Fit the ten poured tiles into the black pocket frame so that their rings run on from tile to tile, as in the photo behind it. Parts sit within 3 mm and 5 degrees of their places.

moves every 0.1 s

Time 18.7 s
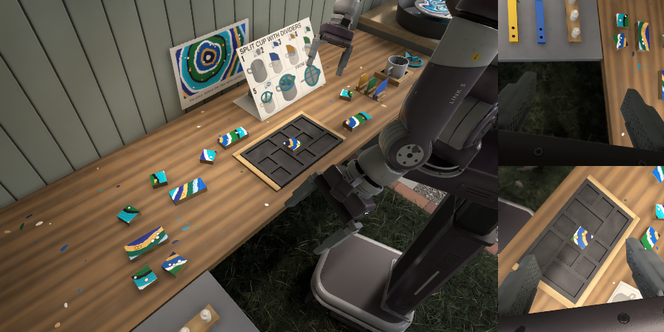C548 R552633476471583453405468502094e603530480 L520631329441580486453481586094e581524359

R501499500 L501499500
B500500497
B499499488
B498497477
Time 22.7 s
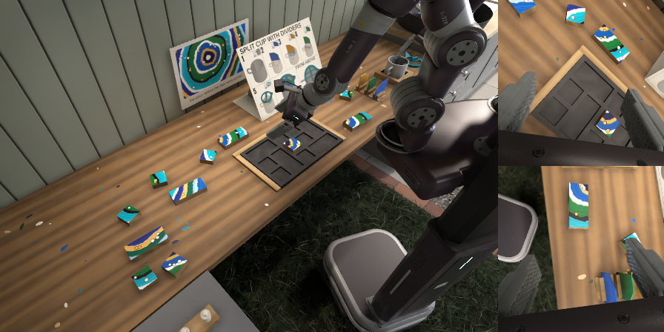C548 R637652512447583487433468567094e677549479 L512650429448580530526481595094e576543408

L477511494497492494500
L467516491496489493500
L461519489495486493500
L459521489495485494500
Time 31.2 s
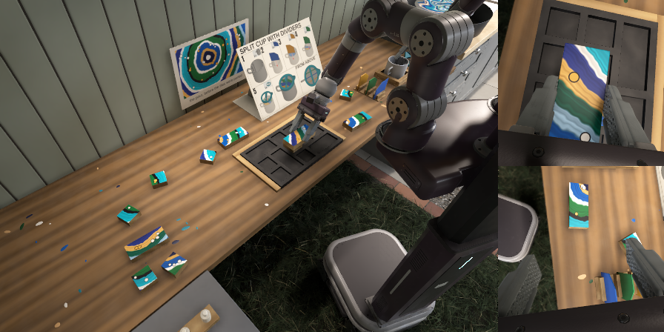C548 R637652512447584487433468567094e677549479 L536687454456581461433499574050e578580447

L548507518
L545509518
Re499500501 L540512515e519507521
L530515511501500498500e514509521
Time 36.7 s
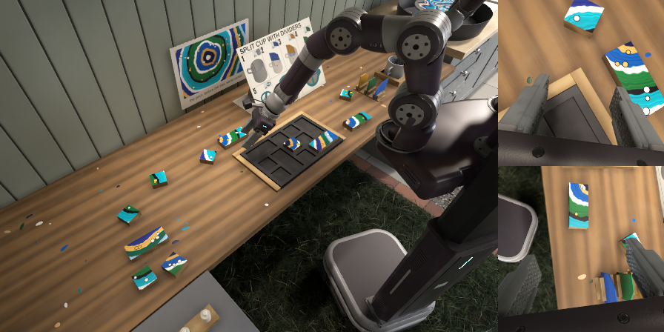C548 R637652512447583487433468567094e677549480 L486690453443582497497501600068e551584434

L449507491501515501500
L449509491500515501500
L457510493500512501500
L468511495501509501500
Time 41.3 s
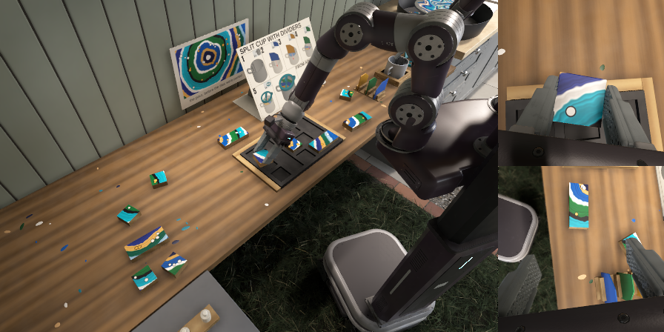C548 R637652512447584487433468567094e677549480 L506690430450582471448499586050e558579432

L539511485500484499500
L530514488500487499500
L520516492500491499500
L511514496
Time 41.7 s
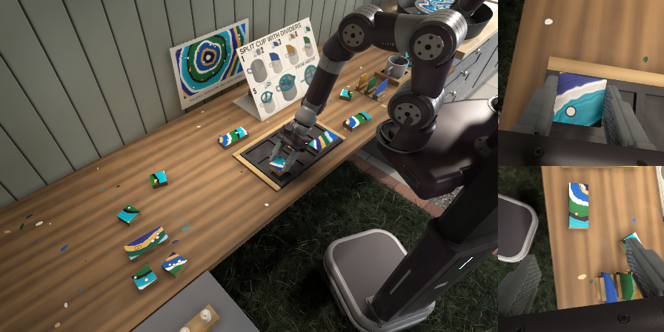C548 R637652512447584487433468567094e677549480 L518696426457582461433500574050e560583435

L505510498500499500500
L501506499
L501504499
hold
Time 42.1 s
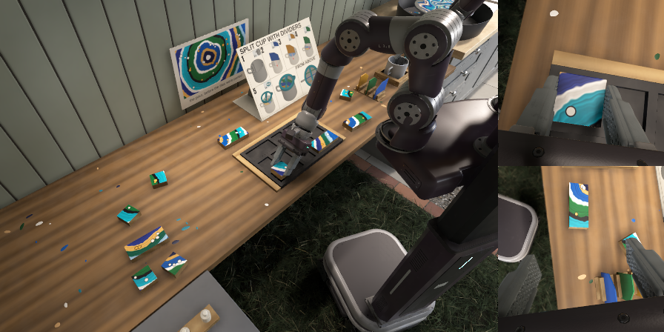C548 R637652512447584487433468567094e677549480 L519699425458582461432500573050e560586436

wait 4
L500499499
hold
hold
hold
L501500500
L501502499500500499500
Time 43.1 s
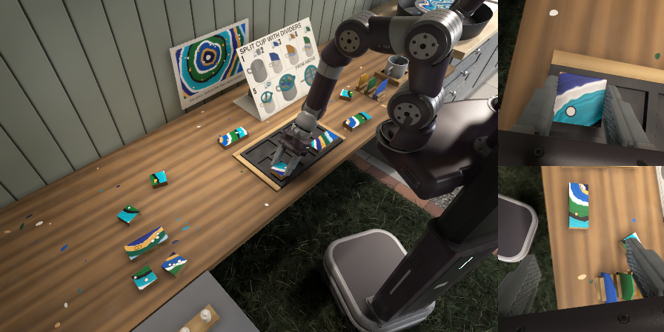C548 R637652512447584487433468567094e677549480 L519700426458582461432500573050e560586436

L501504499
L501505499
L501505499
L501504500
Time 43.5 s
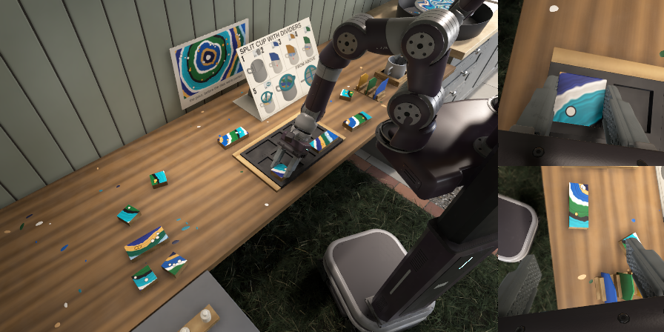C548 R637652512447584487433468567094e677549480 L519702425459582461432501573050e559588436

L501504500
L501503499
hold
L501499499
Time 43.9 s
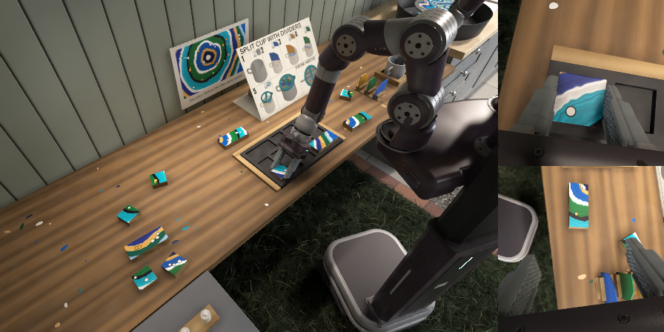C548 R637652512447583487433468567094e677549480 L520703426458582461432501573050e559589437

hold
hold
hold
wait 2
L500499500500500500510
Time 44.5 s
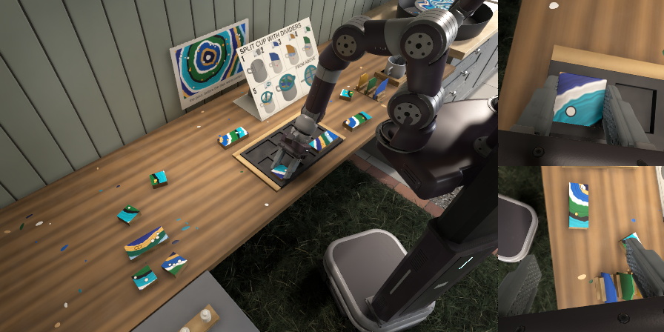C548 R637652512447584487433468567094e677549480 L520703425458582461432501573050e559589437

L500499500500500500505
hold
hold
L501494499
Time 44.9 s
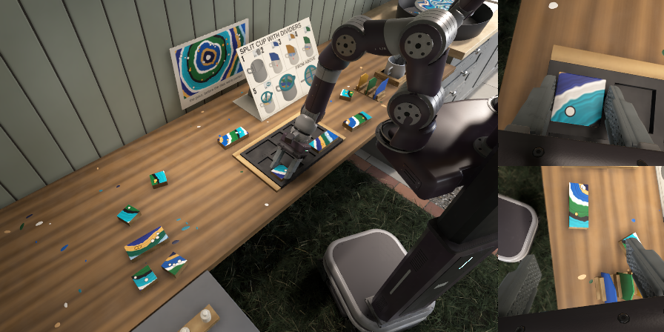C548 R637652512447584487433468567094e677549480 L519703426459582461432501573055e559589437

L501482499
L498473503
L492473511
L484478522
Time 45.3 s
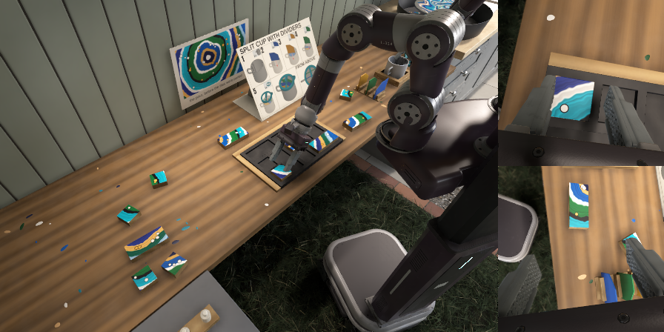C548 R637652512447583487433468567094e677549480 L518694428458582461432500574055e560581436

L476485532500501500500
L471490538500501500513
L471495539500501500500
L471498539
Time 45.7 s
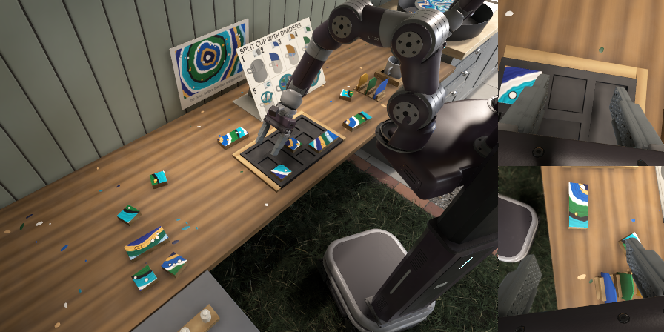C548 R637652512447584487433468567094e677549480 L506690443458582461433501574068e555581444

L472499539
L472501539501502501500
L471503539
L471505539
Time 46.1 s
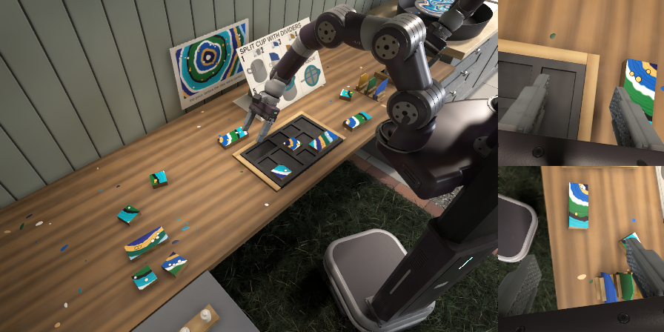C548 R637652512447584487433468567094e677549479 L493691461458582462434501575068e549589452

L471508539500502501500
L474510535
L481511526501501501500
L488509516
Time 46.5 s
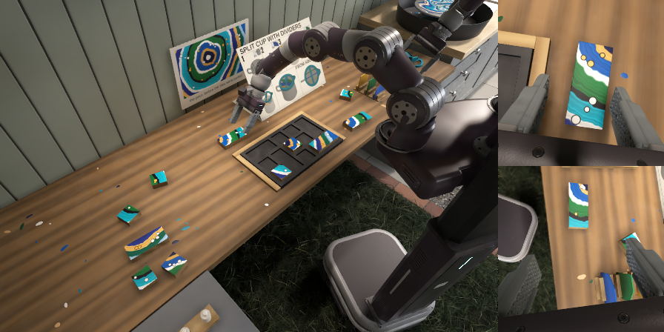C548 R637652512447584487433468567094e677549479 L483695474457582462435502576068e544603459

L495505506
L499502501
hold
hold
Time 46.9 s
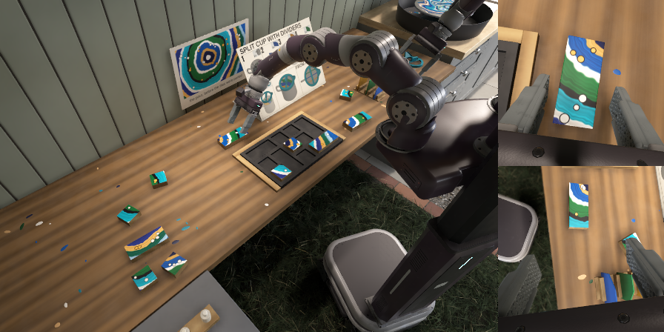C548 R637652512447584487433468567094e677549479 L480697477457582463435500576068e544607460

hold
L496508494
L491517490500500499500
L490518489
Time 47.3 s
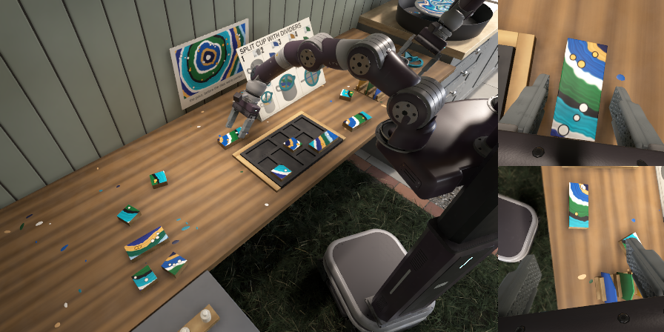C548 R637652512447584487433468567094e677549479 L478702475458582463435501576068e542610459

L492514492
L495509495
L498504497500501501460
L500498499500501501460
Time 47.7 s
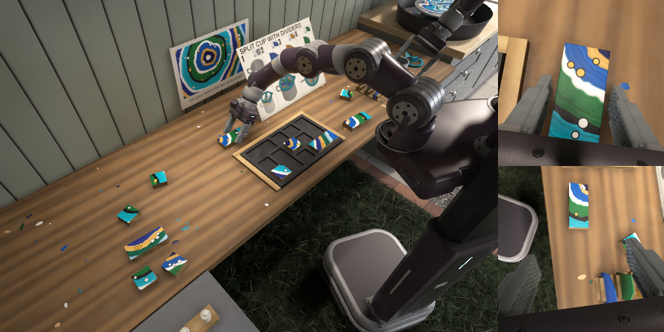C548 R637652512447584487433468567094e677549479 L475706473457582463436501577050e540614458

L501497499500500500460
L501497499500500500490
L501498499500500500490
L501498500501500500490
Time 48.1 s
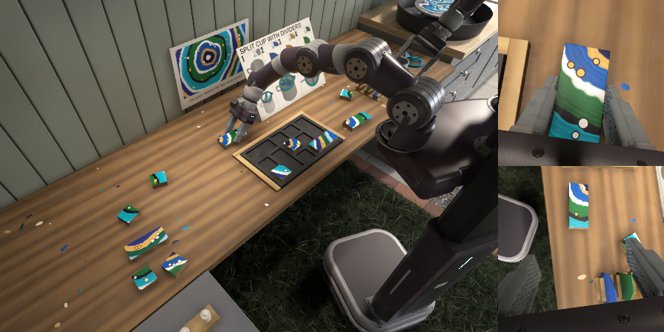C548 R637652512447584487433468567094e677549479 L475706473457582463436501577050e540614458

hold
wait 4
L502498499
hold
hold
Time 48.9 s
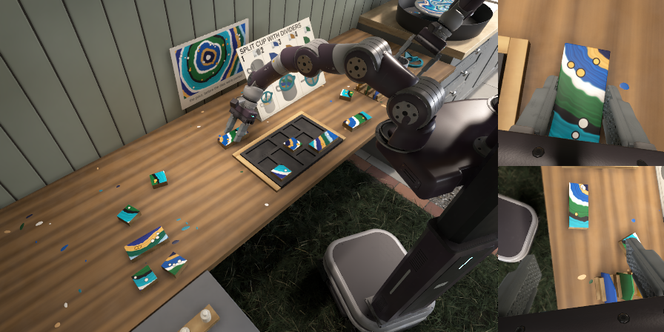C548 R637652512447584487433468567094e677549479 L476706473457583463436501577050e540613458

hold
L501485499
L501472499
L502464499
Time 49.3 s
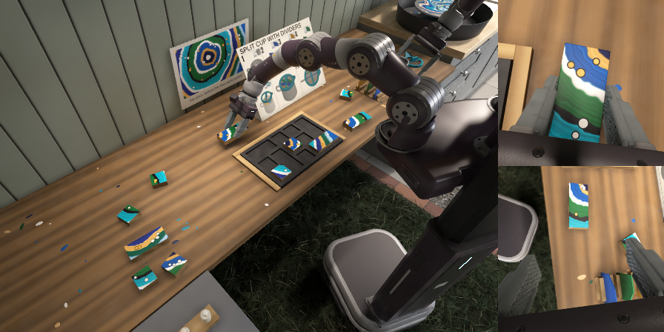C548 R637652512447584487433468567094e677549479 L475698473457583464436500577050e541608458

L502462499
L502467499
L502476499
L501487499
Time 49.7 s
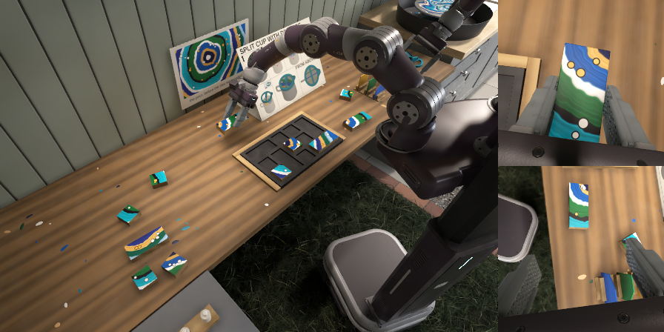C548 R637652512447584487433468567094e677549479 L476686473457583464436500577050e542598456

hold
hold
hold
B500501500
B497507500
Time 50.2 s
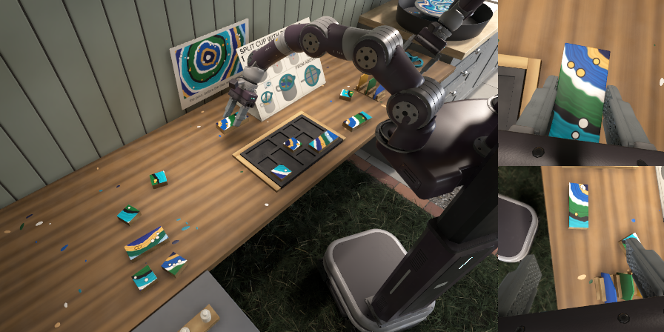C548 R637652512447584487433468567094e676549479 L476686473457583463436501577050e542597456

B492518501
L499499498500500500500 B486531502
B481542502
B477550503
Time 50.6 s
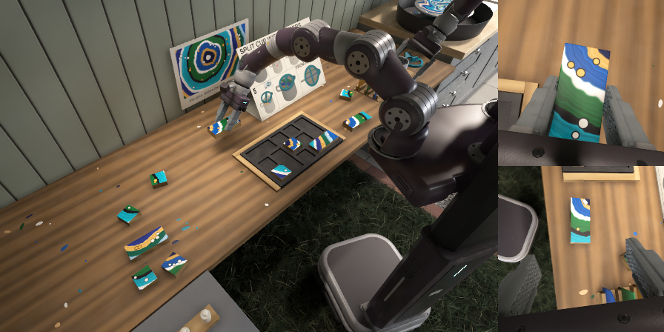C548 R627652504446583486433468567094e666549470 L466686464457582463435501576050e532597447

B475554503
B475555503
B477552503
B480546503
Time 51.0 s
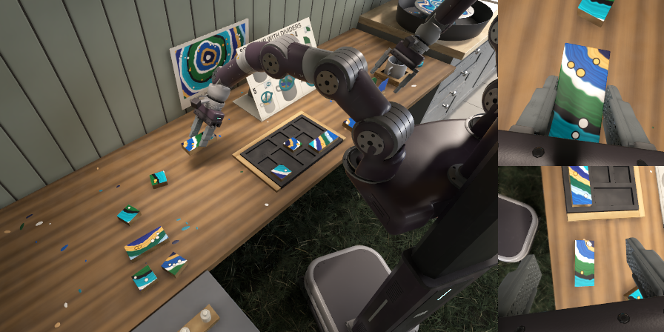C548 R606652486447584486432468566094e647549454 L446686444458583463435501576050e513597429

B484536502
B488525501
B494512501
hold
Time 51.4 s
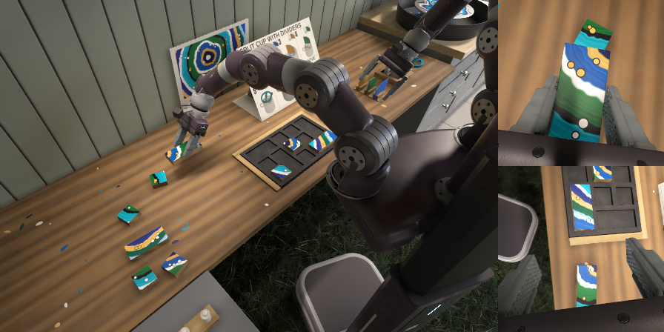C548 R596652477447584486432468566094e637549446 L436686435458583463434501575050e503597420

hold
hold
hold
hold
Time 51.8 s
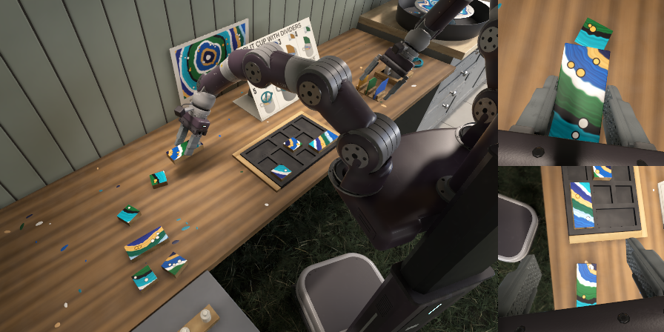C548 R597652478447583486432468566094e637549445 L437686436458582462434501575050e503597420

hold
hold
hold
L505498501500505500500
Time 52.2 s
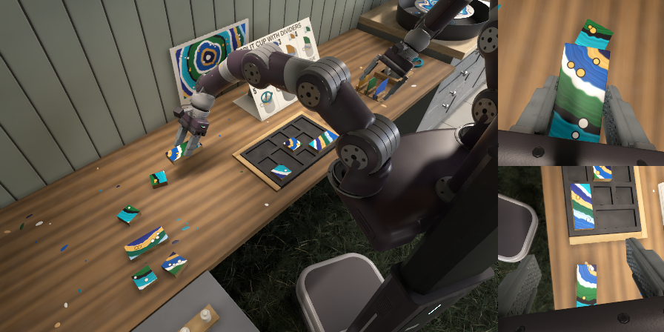C548 R597652477447584486432468566094e637549445 L436686435458582462434501575050e503597420

L508498502500511500500
L511497503500515500500
L512497505500517500500
L513497505500519500500
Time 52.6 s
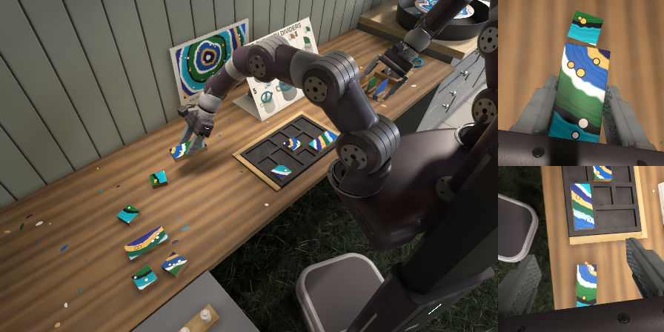C548 R597652477447584486432468566094e637549445 L440686437451582472451501587050e507591418

L514497506500519500500
L514498506500519500500
L514498505500518500500
L514498505500518500500
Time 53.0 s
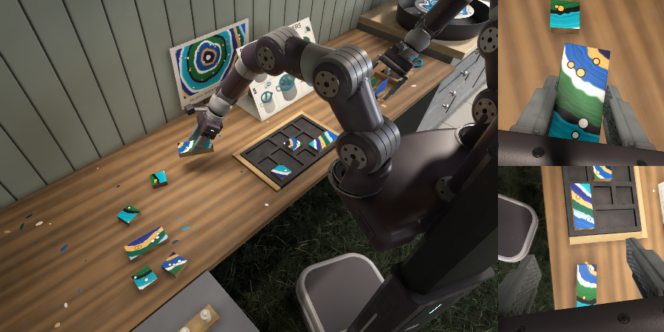C548 R597652477447584486432468566094e637549445 L446685440445582487478501598050e512586416

L514498505500519500500
L514498506500519500500
L514499505500519500500
L514499505500519500500
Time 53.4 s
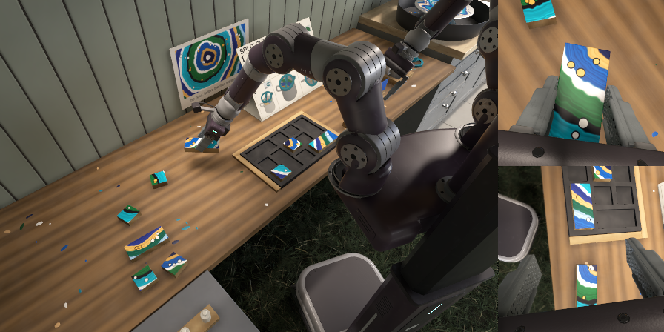C548 R597652477447584486432468566094e637549445 L451685443443582503507501600050e516582411

L515499505500518500500
L515499506500518500500
L515499506500519500500
L515499505500519500500
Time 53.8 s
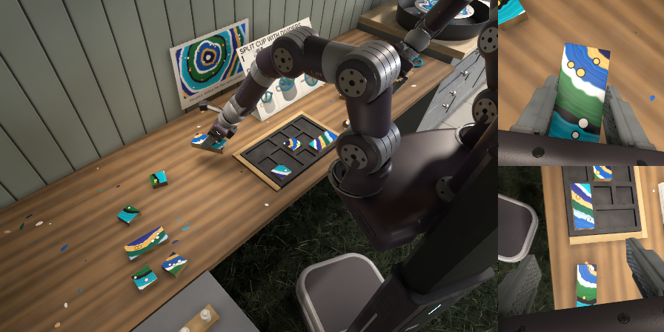C548 R597652477447584486432468566094e637549445 L458685446446582519534501594050e520582406

L515499505500519500500
L515500505500519500500
L515500505500519500500
L516500505500519500500
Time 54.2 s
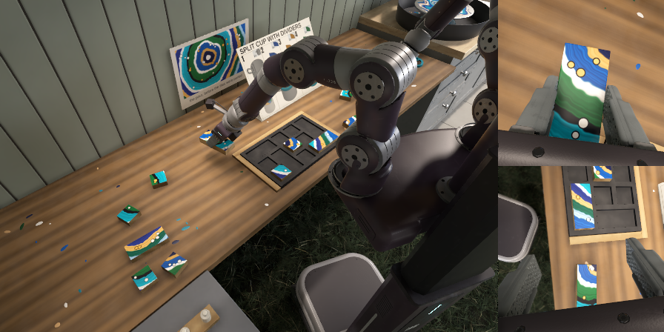C548 R597652477447584486432468566094e637549445 L464686448454582533560501580050e525585400

L516500504500518499500
L516500504500518499500e504504490
L516500505500519500500e501501494
L516500505501519500500e498500497
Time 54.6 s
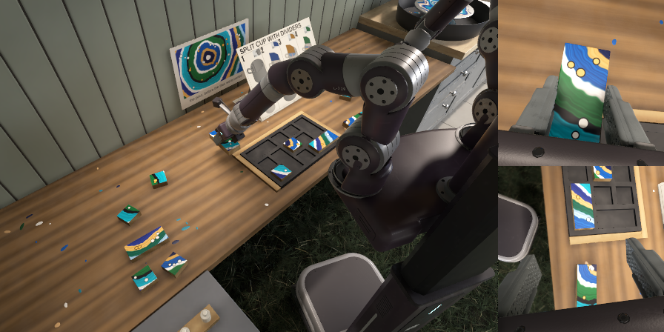C548 R597652477447584486432468566094e637549445 L471686451465583544580501561050e528587395

L516501504501519500500e496499499
Re500499501 L516501504500519500500e493497501
Re500500499 L517501504500519500500e491496503
Re501501499 L516501503500519500500e490495504
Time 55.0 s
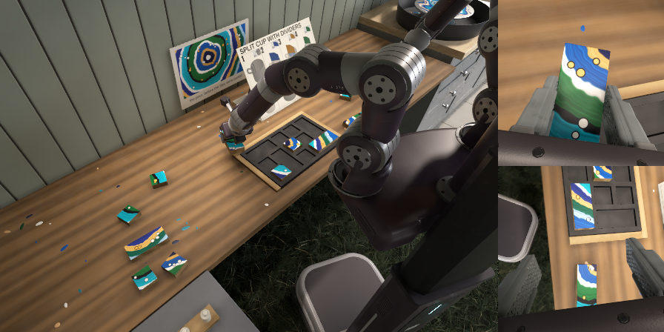C548 R597652478447584486432468566094e637549446 L478687453479582553593501536050e525586395

Re501501500 L517501503500519500500e489495505
L517501504500519500500
L517501503500519500500
L517502503500519499500
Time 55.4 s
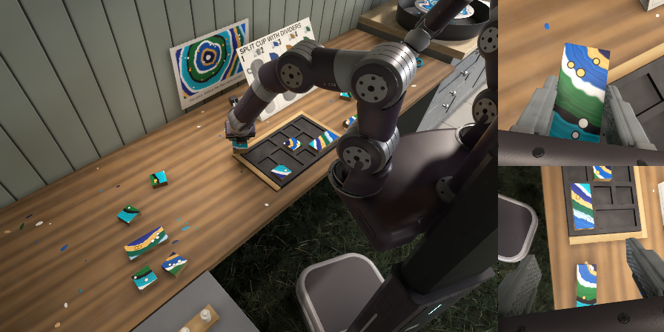C548 R597652478447584486432468566094e637549445 L485688455495582556600501507050e522585397

L516502503500518499500
L516501503500519500500
L517501502500519500500
L517502502500519500500
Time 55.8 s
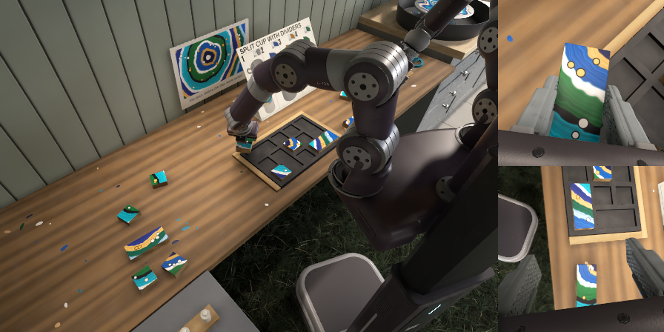C548 R597652478447584486432468566094e637549445 L492689457511582555598501479050e519586399

L517503502500519500500
L517502502500518500500
L517502501500518500500
L517502501500519499500
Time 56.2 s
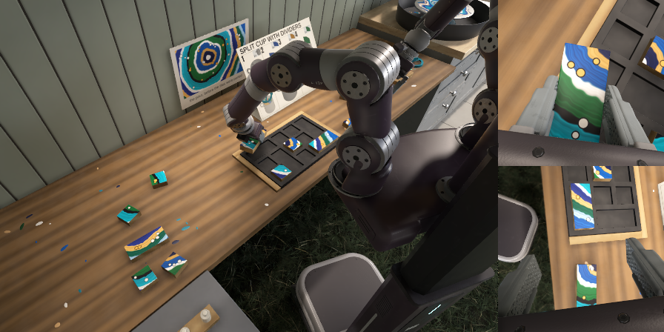C548 R597652478447584486432468566094e637549445 L499690458526583550588501453050e517588402

L516503502500519499500
L515505501500517500500
L513508501500515500500
L510511500500511500500
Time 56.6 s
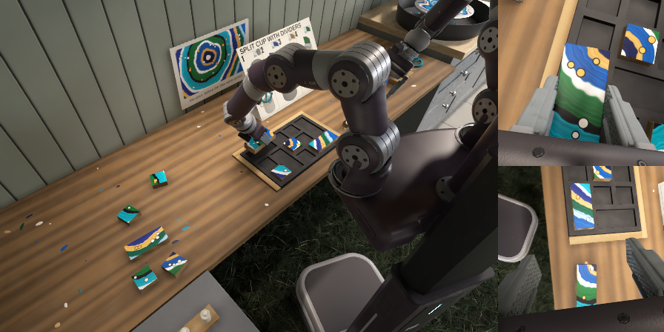C548 R597652478447584486432468566094e637549445 L504693458538582542575500433050e516591406

L507513500500508500500
L504512499
L502509499
L501506499
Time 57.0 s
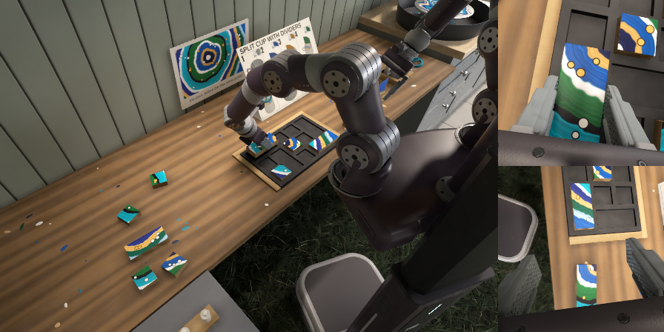C548 R597652478447584486432468566094e637549445 L507699459542582538568499426050e514596408

L500503499
hold
L501499500
hold
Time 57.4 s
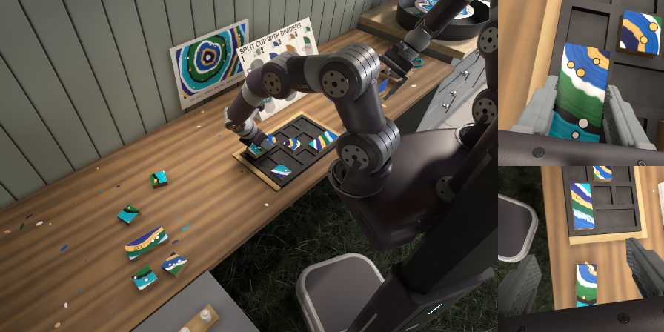C548 R597652477447584486432468566094e637549445 L507700459542582538568500426050e514597409

hold
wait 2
L500499498
hold
L500499499
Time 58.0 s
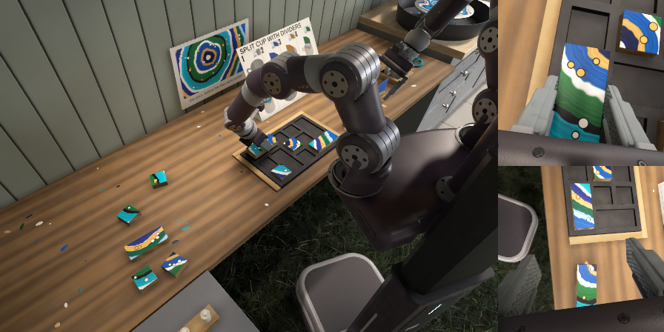C548 R597652477447584486432468566094e637549445 L507700459542582538568500426050e514597409

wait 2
L501499499
L500501499
L499503499
L499504499
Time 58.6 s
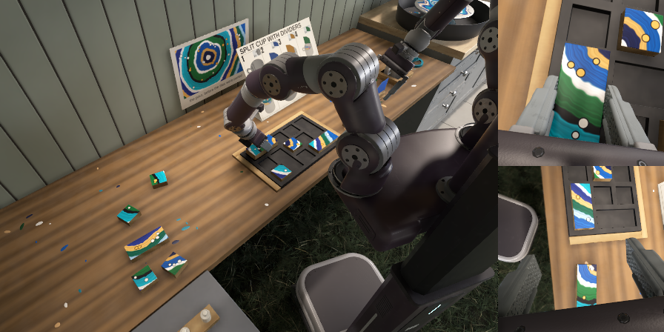C548 R597652477447584486432468566094e637549445 L506701459542582538568500426050e514598409

L500504499
L501504499
L501504499
L500503499
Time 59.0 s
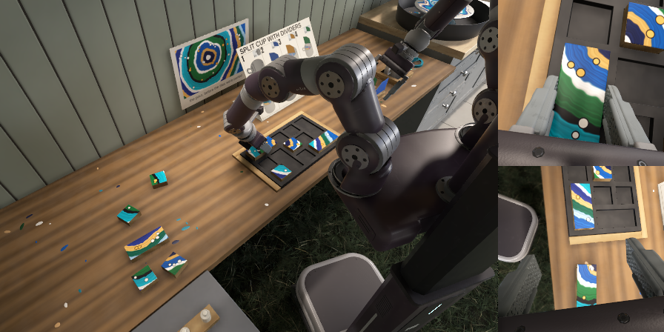C548 R597652477447584486432468566094e637549445 L506703458542582538568500426050e513600409

L500501499
L501500499500500501500
hold
hold
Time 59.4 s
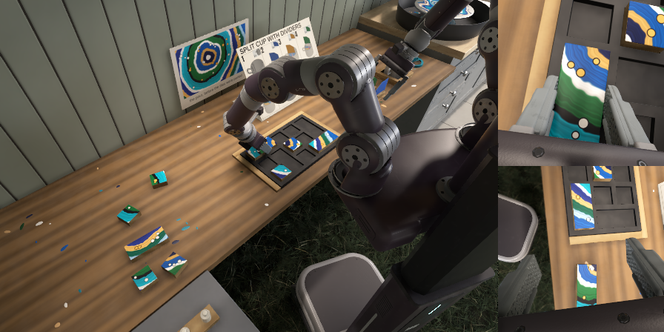C548 R597652477447584486432468566094e637549445 L506703458542582539568500426050e513600409

L501500499500500501510
L501500499500500501505
hold
hold
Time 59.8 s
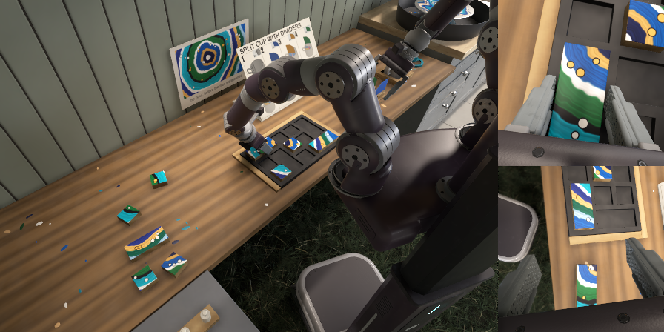C548 R597652478447584486432468566094e637549445 L506704458542582539568500426055e513600409

L501494500
L501481500
L498473499500498500500
L495473497500494500500
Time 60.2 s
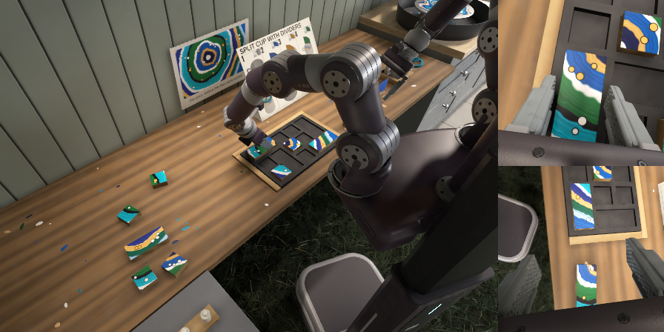C548 R597652478447584486432468566094e637549445 L506697458541583539569500427055e514595408

L490479496500490499500
L484486495500486499500
L480491494500483500513
L480495494500482500500
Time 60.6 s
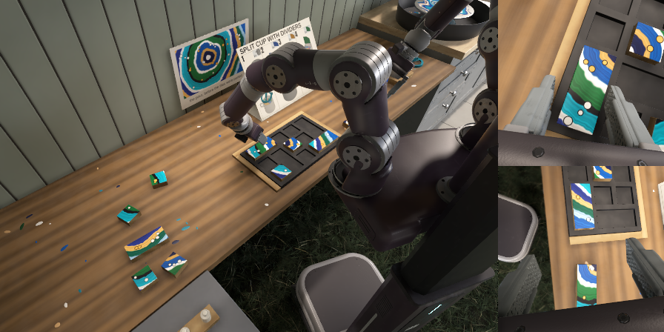C548 R597652477447584486432468566094e637549445 L499691457533582546582500442068e515589403

L480496494500481500500
L480496494500481500500
L480497493500482500500
L480497493501482500500
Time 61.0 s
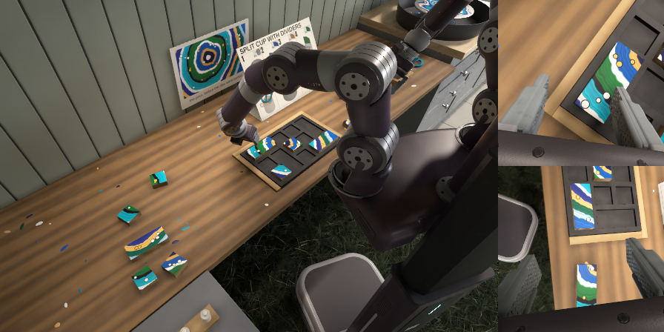C548 R597652477447583486432468566094e637549445 L490690454519582554595500468068e515587399

L480497493501482501500
L480497493500481501500
L480498493500481500500
L480498493500482500500
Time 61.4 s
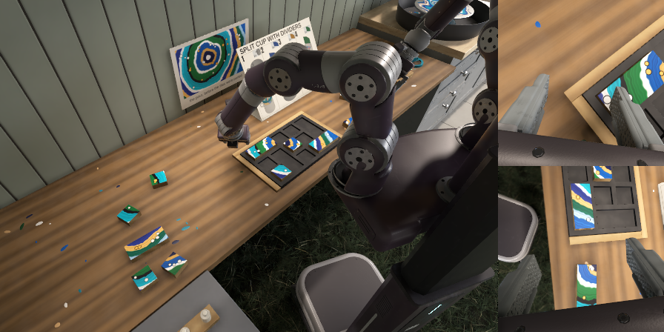C548 R597652477447584486432468566094e637549445 L481689451503582557600500495068e515586396

L480498493500482501500
L480498492500481501500
L480498492501481501500
L479498492501482500500
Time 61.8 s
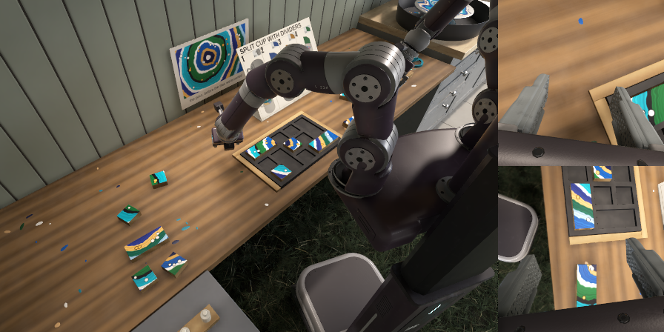C548 R597652477447584486432468566094e637549445 L472689448487582556597500523068e516586394

L480498492500482500500
L480498492500481501500
L480499491500481501500
L480499491500482501500
